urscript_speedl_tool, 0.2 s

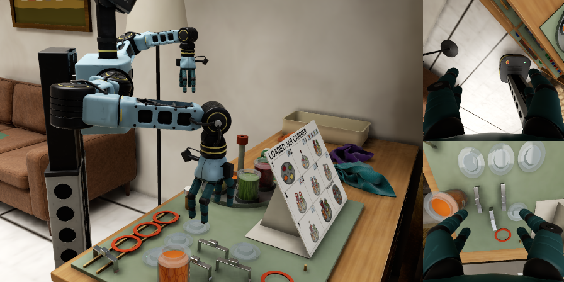R 13 437 834, 0 100 1, 59 -1 81, 85, tips 18 -51 131, 19 51 131, -19 51 131, -19 -51 131. L -98 302 1688, 0 100 0, 19 0 -98, 112, tips 19 66 131, 19 -66 131, -19 -66 131, -19 66 131. Base. Camera 611, 1 31 95, 100 -3 0

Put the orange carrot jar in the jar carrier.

speedl(in_tool([-0.003, -0.231, 0.040, -0.01, 0.01, 0.06]), a=5) # right
rq_move(59) # right
set_thumb([0.000, 0.000, 0.000]) # right
set_index([0.000, 0.000, 0.000]) # right
set_middle([0.000, 0.000, 0.000]) # right
set_ring([0.000, 0.000, 0.000]) # right
speedl(in_tool([0.000, 0.000, 0.000, 0.00, 0.00, 0.00]), a=5) # left
rq_move(0) # left
set_thumb([0.000, 0.000, 0.000]) # left
set_index([0.000, 0.000, 0.000]) # left
set_middle([0.000, 0.000, 0.000]) # left
set_ring([0.000, 0.000, 0.000]) # left
set_base([0.000, 0.000, 0.00])
